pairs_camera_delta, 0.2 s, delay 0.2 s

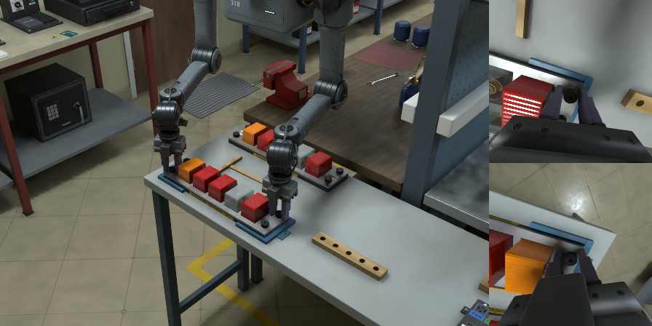R -241 18 1957, 1 83 56, -97 -14 21, 32. L 104 151 1757, 2 83 56, 82 31 -49, 32. Base. Camera 1154, -1 -83 -56

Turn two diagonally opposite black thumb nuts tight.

R: position x=+0 y=+0 z=+0 rotation rx=-0.2 ry=-39.6 rz=-27.3 | L: position x=+0 y=+0 z=+0 rotation rx=-0.9 ry=-42.2 rz=-28.5 | base forward=+0 left=+0 turn_left=+0.0
